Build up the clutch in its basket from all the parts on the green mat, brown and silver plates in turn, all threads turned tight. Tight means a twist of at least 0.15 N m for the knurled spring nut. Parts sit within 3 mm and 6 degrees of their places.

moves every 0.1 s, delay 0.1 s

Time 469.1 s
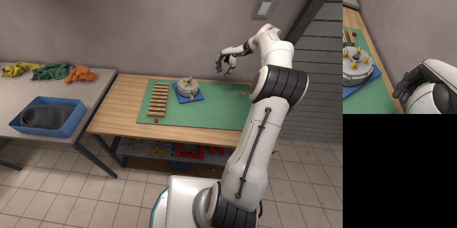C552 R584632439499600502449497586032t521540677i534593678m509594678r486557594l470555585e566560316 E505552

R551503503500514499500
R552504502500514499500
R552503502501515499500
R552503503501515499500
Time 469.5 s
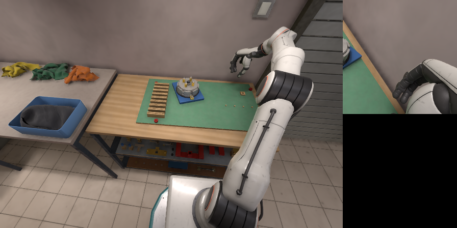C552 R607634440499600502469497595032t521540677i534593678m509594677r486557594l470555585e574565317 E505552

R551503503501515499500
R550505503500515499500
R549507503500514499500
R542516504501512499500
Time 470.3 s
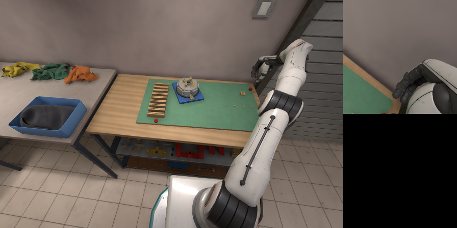C552 R641646447500600502504498600032t521540677i534593678m509594677r486557594l470555585e587586326 E505552

R505526502501501499500
R502517501
R499509500
hold
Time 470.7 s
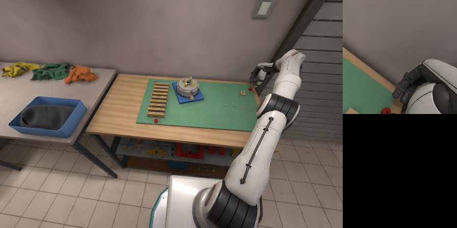C552 R643657448500600503506497600032t521540677i534593678m509594677r486557594l470555585e588591327 E505552

hold
hold
hold
R499501499
R499504500
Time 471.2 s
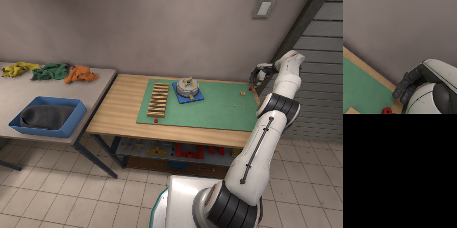C552 R643657448501600503506497600032t521540677i534593678m509594677r486557594l470555585e588590327 E505552

R499508500
R499511500
R499514499
R499515499
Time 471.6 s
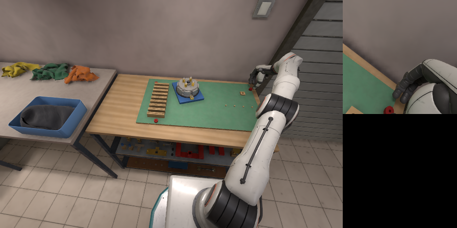C552 R643662448501600503506497600032t521540677i534593678m509594677r486557594l470555585e588592327 E505552

R500513499
R500509499
R499505499
R499502499
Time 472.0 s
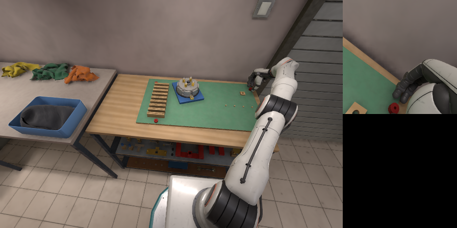C552 R643667448501600503506497600032t521540677i534593678m509594677r486557594l470555585e588593328 E505552

hold
R499500499
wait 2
Rt500505500i500495500m500496500
hold
Ri500495500m500496500
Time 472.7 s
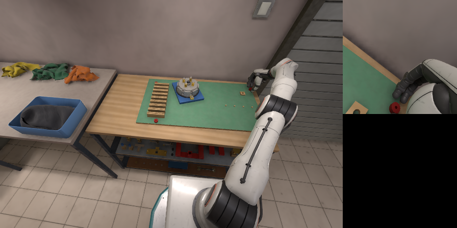C552 R643668448501600503506497600031t521540677i534592678m509593678r486557594l470555585e588593328 E505552

Rt500505500i500495500m500496500
Rt500506500i500495500m500496501
Rt500506500i500494500m500496501
Rt500508499i500494500m500495500
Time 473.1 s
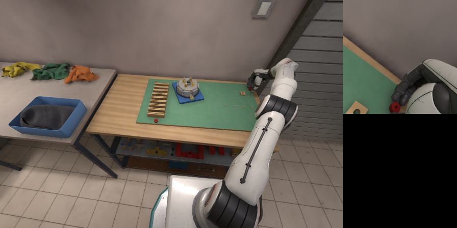C552 R643667448501600502506498600021t521543678i534584678m509586678r486557594l470555585e589593328 E505552

Rt500504499i500499500m500494500
Rm500494500
Rt501505499i499498499m500499500
Rt501510497i499494498m500498498r500501499l500500499
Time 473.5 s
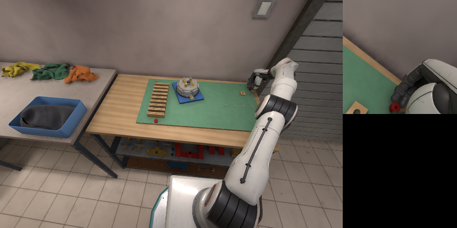C552 R643667448501600502506497600017t521543678i534583679m509581679r486557594l470555585e588593328 E505552

Rt501515496i499492498m500496497r500500496l500500496
Rt502518495i499491497m499494497l501501496
Rr500500496l501501496
Rr500500496l501501496
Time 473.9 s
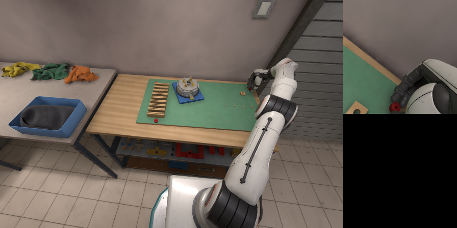C552 R643667448501600502506498600015t521545677i535581678m509581678r486557590l470556581e589593328 E505552

Ri498492498r499500496
Rr499501496l500501497
Rr500501496l500501497
hold
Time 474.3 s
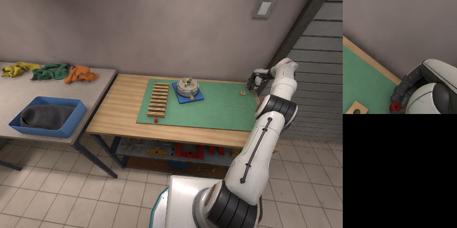C552 R643667448501600503506497600014t520545677i535581679m508580678r486557585l470557576e588593328 E505552

Rr500501496l500501497
R499499500
R498497500
R496495500r499502499l500501499
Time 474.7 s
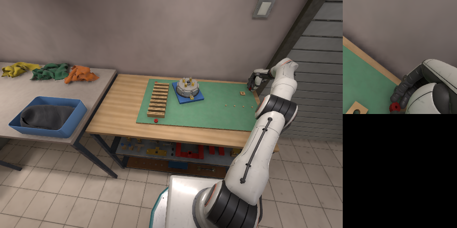C552 R643667448501600503506497600014t520545677i535582679m508581678r486558581l469559573e588593328 E505552

R493492500
R489489500
R483489500500498500500i497491497r500502499
R477491500500496500500
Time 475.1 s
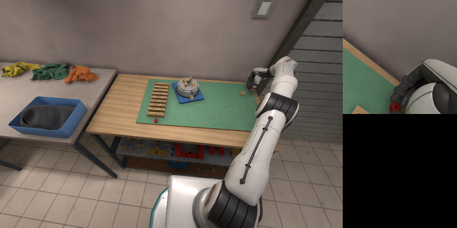C552 R639664449501600503505497600014t520546677i535582679m508581678r486560580l469560572e586587327 E505552

R471493500500493500500
R465494499500491500500
R462496499500489500500
R459497499500488500500
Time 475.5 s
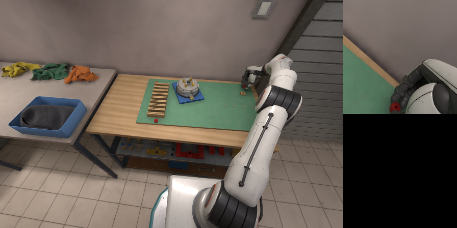C552 R628662449501600503496497600014t520546677i534582679m508581678r486561579l469560572e582580326 E505552

R459498499499488501500
R459498499499488501500
R460498499500488501500
R459498499500487501500
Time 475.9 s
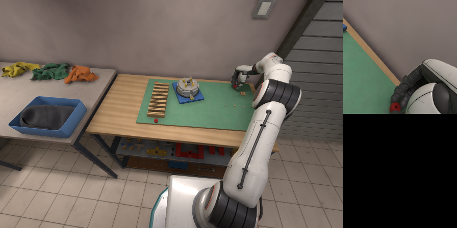C552 R608662448501600503475497597014t520546677i534582679m508581678r486561579l469560572e575573326 E505552

R460498499500487501500
R460498499500488501500
R463497499499489501500
R466498500499490501500
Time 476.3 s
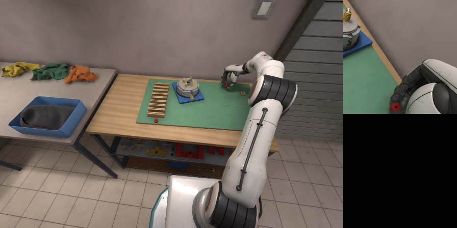C552 R596664445500600503460497592014t520546677i534582679m508581678r486561579l469560572e573573323 E505552

R474499500500492500500
R482499499500495501500
R491498499500497501500t502515496i498490496m500495498
R497498499
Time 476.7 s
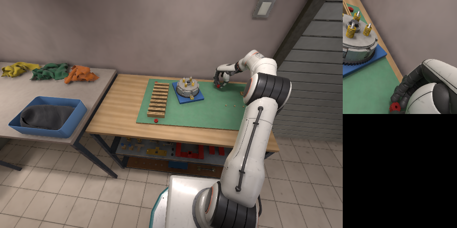C552 R584663445500600502449498586014t520546677i534582679m508581678r486561579l469560572e569572324 E505552

R499499499
hold
hold
R497496498500499500500
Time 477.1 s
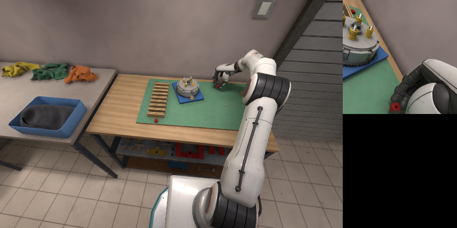C552 R583663445499600503448497585014t520546677i534582678m508581678r486561579l469560572e569572324 E505552

R492493497500498500500
R484488496500496500500
R478485495500494500500
R473481493500492500500
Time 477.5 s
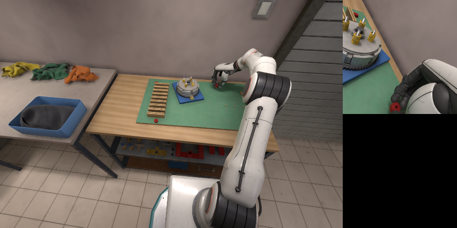C552 R578660444499600503444497583014t520546677i534582678m508581678r486561579l469560572e567569323 E505552

R470479492500491500500
R468477492500491500500
R468478492499491501500
R469478492499490501500
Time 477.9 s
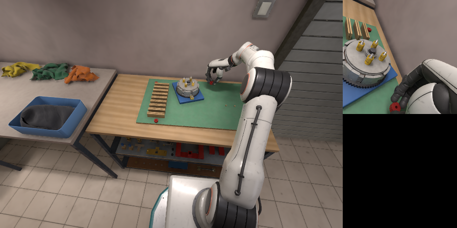C552 R565651441499600503434497575014t520546677i534582678m508581678r486561579l469560572e562564320 E505552

R469478492499491500500
R469478492499491500500
R468480492500491501500
R469484492500491501500
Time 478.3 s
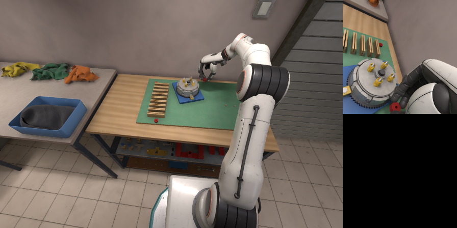C552 R553643438499600502425498566014t520546677i534582678m508581678r486561579l469560572e558561319 E505552

R468488492499490501500
R467493492499490501500
R467496492499491501500
R468499491500491500500
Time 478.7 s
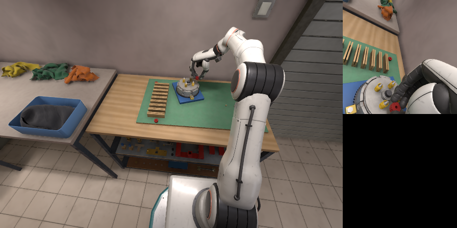C552 R537638434498600502415498553014t520546677i534582678m508581678r486561579l469560572e552559318 E505552

R471500492500491500500
R477502494500493501500
R484503496500495501500
R490503497499497501500
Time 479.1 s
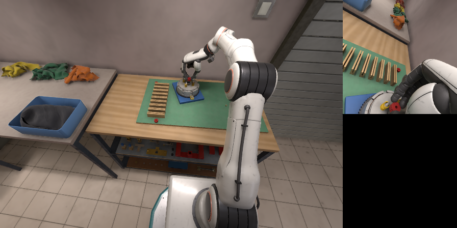C552 R525638431498600502409498542014t520546677i534582678m508581678r486561579l469560572e549559319 E505552

R496502498
hold
hold
R500499499
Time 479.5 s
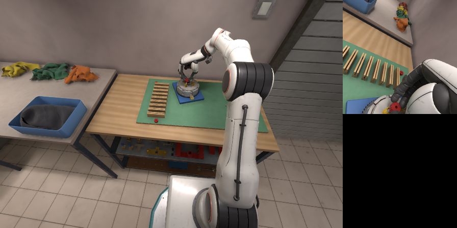C552 R523639431498600501409498541014t520546677i534582678m508581678r486561579l469560572e548559319 E505552

hold
hold
R501500499
R500502499501500500500
R500504499
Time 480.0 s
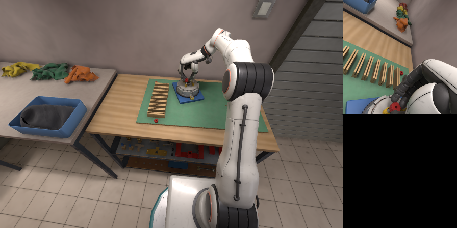C552 R523640431498600501409497541014t520546677i534582678m508581678r486561579l469560572e548559319 E505552

R500504498
R500504498500499499500
R500503499
R500503500
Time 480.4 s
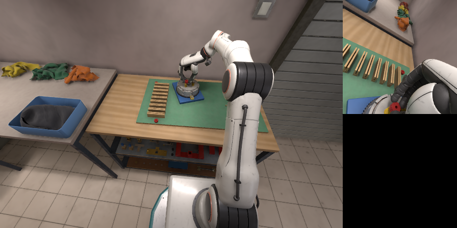C552 R523642431499600501408498540014t520546677i534582678m508581678r486561579l469560572e548559319 E505552

R501503499
R501503499
R500503499
R500502500
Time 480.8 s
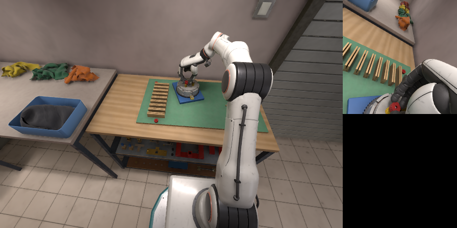C552 R523644430499600502408498540014t520546677i534582678m508580678r486561579l469560572e548560320 E505552

R501502500
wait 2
Rt501508498i499495498m500498499
Rt500501500i500499500m500499500
Rt500499500i500501500m500501500
R501502499t500499500i500502500m500502500
Rt500498500i500502500m500503500
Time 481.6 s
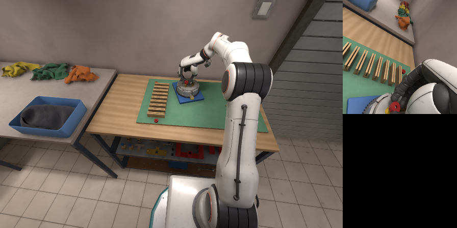C552 R523644431499600502408498540018t520543677i534584679m508581678r486561579l469560572e548560320 E505552

R500500499t500497500i500502500m500503500
Rt500496499i499507499m500507500r500498505l501498504
Rt501499499i499506499l500498504
Rt501501500i500503500r500498509l501497508
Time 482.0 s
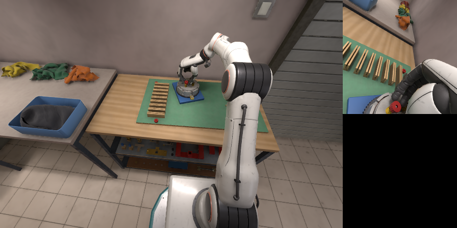C552 R523645431499600501408498540028t520540676i533590678m508588677r486559583l469558575e548560320 E505552

Rt501502500m500502500r500498507l500499505
Rr500500505l500500504
Rt500501500r500500503l501500502
Rr500500503l501500502
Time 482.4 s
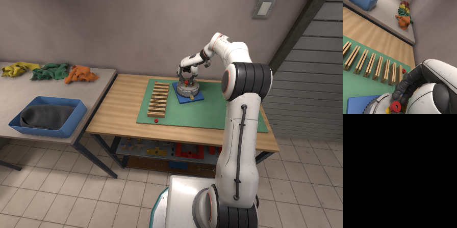C552 R523644431499600502408498540027t521542677i534590678m508590677r486558590l469557581e548560320 E505552

Rl501500502
Rr500499502l500500502
R500497499l500499502
R500493499
R500489498501500501500
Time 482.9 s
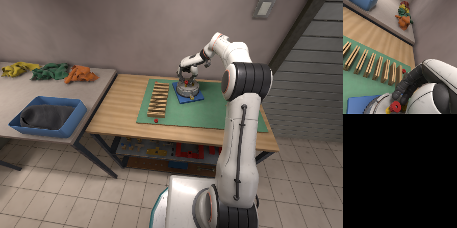C552 R523644431499600501408498540027t521542677i534590678m508590678r486557594l469556584e548560320 E505552

R498486498501500502500l501500500
R494487498502500505500
R490490497503500508500
R489494497504500508500
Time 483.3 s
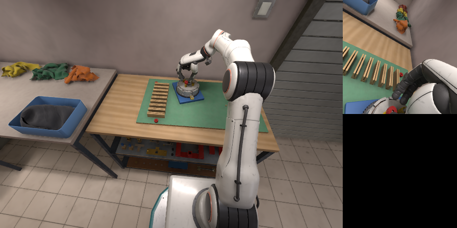C552 R520639430493600504409492540026t521542677i534590678m508590678r486557594l470556585e548557317 E505552

R491496497503500507500
R494501497502500505500
R498508499
R498510501
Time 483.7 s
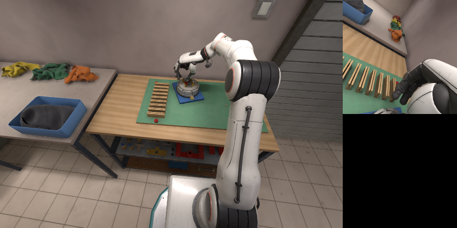C552 R516638430485598508410483539026t521542677i534590678m508590678r486557594l470556584e549556316 E505552

R494505503
R494504506
R497504509
R502504510
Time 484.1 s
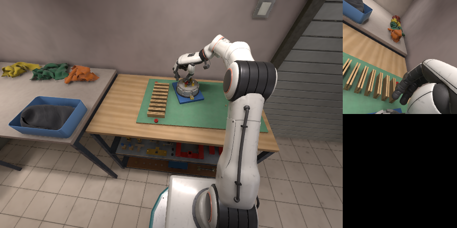C552 R515637435485599508410483539025t521544676i534590678m508590678r486557594l470556584e548556322 E505552

R507501510t500497501
R511500507t499496501
R513500503t498494501
R513500497t498493501
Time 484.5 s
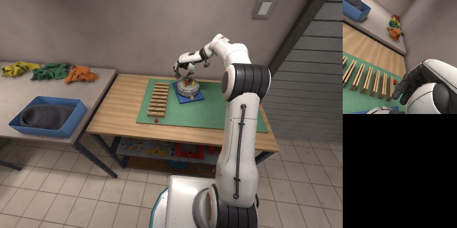C552 R517640436484598508410483539022t522547676i534590678m508590678r486557594l470556584e550562322 E505552

R511500493t499492501
R507500489t501493501
R503500487
R498500486
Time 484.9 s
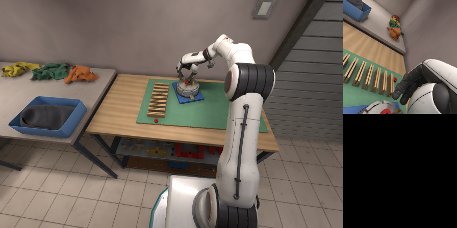C552 R521640433484598508410482539028t519541676i534590678m508590678r486557594l470556584e550559319 E505552

R494501487t503498501
R490498491t504499501
R488493496t504501501
R490492499t503502500
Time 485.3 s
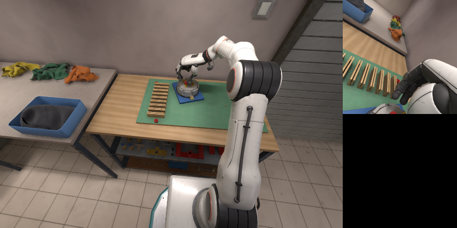C552 R519640430485598508410483539030t520538677i534590678m508590678r486557594l470556584e549556316 E505552

R495493501t503506499
R501500501t500504499
R502508500t499503499
R499509501
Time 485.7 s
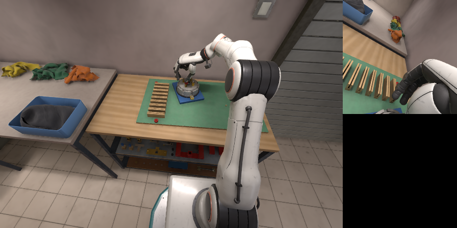C552 R516639430485599508410483539027t523542677i534590678m508590678r486557594l470556584e549557317 E505552

R494504503t499500500
R494503506
R497503509t499498501
R502503511t499498501
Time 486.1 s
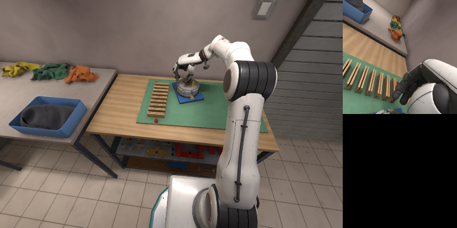C552 R515637434485599508410483539025t522544676i534590678m508590678r486557594l470556584e548555320 E505552

R506501510
R510500507t498496501
R513499503t497494501
R513500498t498493501
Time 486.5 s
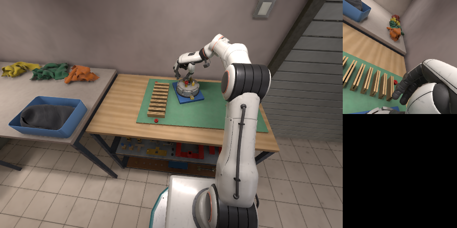C552 R517641436484599507410483539022t522547676i534590678m508590678r486557594l470556584e550562322 E505552

R512500493t499492502
R507500489t501494501
R502500487
R498500487t503496501
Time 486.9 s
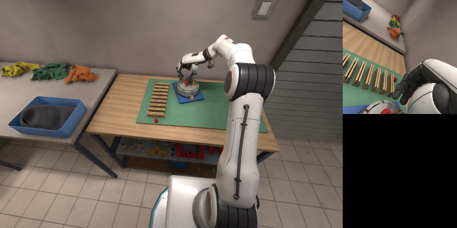C552 R521641433485598508410483539028t518541677i534590678m508590678r486557594l470556584e550559319 E505552

R494501488t504498501
R490498491t505499501
R488493495t505501500
R490492498
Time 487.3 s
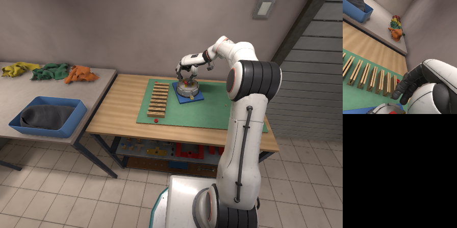C552 R519640430485598508410483539031t520538678i534590678m508590678r486557594l470556584e549556316 E505552

R495494501t502505499
R500501502t499504499
R501508500
R499509501
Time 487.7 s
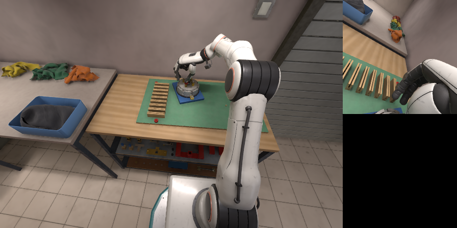C552 R516639430485599508410483539028t523541677i534590678m508590678r486557594l470556584e549556316 E505552

R495505503t499500500
R494504506
R497504509t499498501
R502504510500500501500t499497501
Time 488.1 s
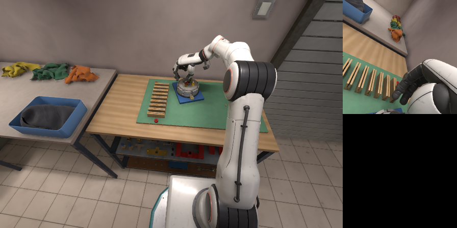C552 R514638434485599508410483539024t522545676i534590678m508590678r486557594l470556584e548556322 E505552

R507501510t499496501
R511500507t499495501
R513500504t498493501
R513500498
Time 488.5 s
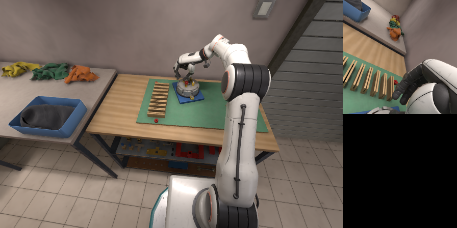C552 R516641436484598507410483539022t522547676i534590678m508590678r486557594l470556584e549562322 E505552

R511500493t499491502
R507500492t501493502
hold
Rt503495501
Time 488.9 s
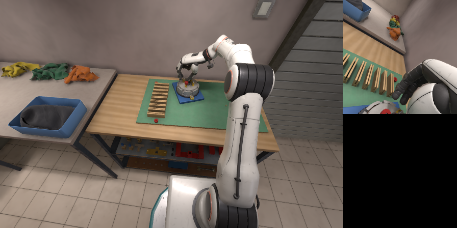C552 R521641434484598508410482539027t519541677i534590678m508590678r486557594l470556584e551561321 E505552

Rt503496501
Rt503497501
Rt503498501
Rt504498500
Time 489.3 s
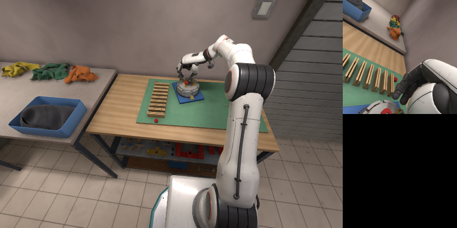C552 R521641434484598508410482539028t519540677i534590678m508590678r486557594l470556584e551561321 E505552

R500501495t504499500
R500501490
R497501487t504499500
R493501488
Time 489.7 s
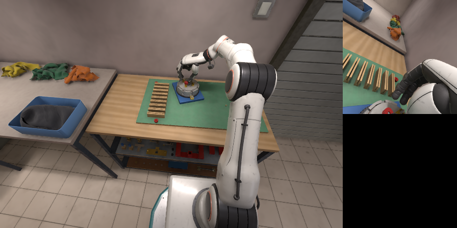C552 R521641432484598508410483539028t520541677i534590678m508590678r486557594l470556584e550558318 E505552

R490498491t505501500
R488493495
R489491498t504503500
R494493500t502507499
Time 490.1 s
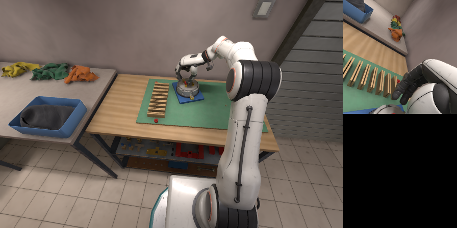C552 R518640429485599508410483539032t523536678i534590678m508590678r486557594l470556584e549556316 E505552

R500502501t498503500
R502511501t497501500
R499512501
R495507502t498498500
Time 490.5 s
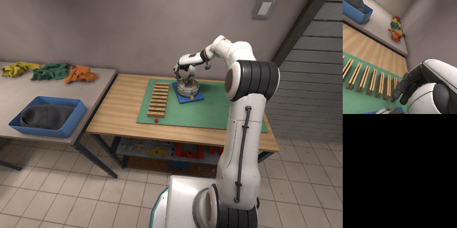C552 R516640430484598508410482539024t523545676i534590678m508590678r486557594l470556584e549557317 E505552

R493507506
R497507510t498497501
R502506511t498497501
R507502510t497494501
